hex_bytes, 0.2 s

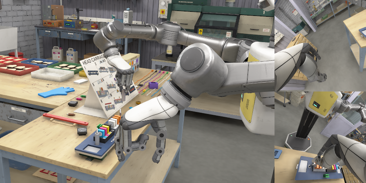R -37 369 1140, 1 100 0, 75 -1 -67, 4, tips 16 35 134, 17 60 135, 7 49 68, -11 47 60. L 20 323 537, 0 100 0, 100 0 4, 37, tips 13 -14 134, 16 -88 136, 7 -47 80, -11 -43 71. Base. Camera 551, 2 31 95, 100 -5 0

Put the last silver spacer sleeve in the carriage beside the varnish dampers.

7438418BD7FA8077BDFF08008008008008008008008008008008008007FC7FE802800800800A3E800800800800800800800800800800800800800800800
